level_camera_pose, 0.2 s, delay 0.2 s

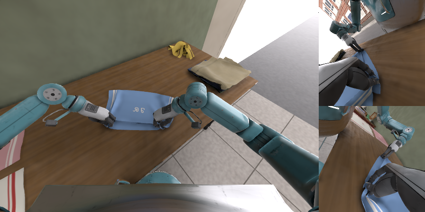R 13 458 214, -1 100 0, -100 -1 2, 0, tips 18 50 121, 22 63 125, 4 43 123. L -245 459 218, 0 100 -1, -100 0 1, 0, tips 16 -49 122, 21 -61 124, 4 -55 125. Base. Head 0 55. Camera 1278, 0 82 57, 100 0 0
R503615304499600500400499502000t500500500i500500500m500500500 L439615304500600499400500501000t500500500i500500500m500500500 B500500500 E500500

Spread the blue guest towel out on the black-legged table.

R503615303t502525484i498478491m502493495 L439616304t505470481i499518492m501513493
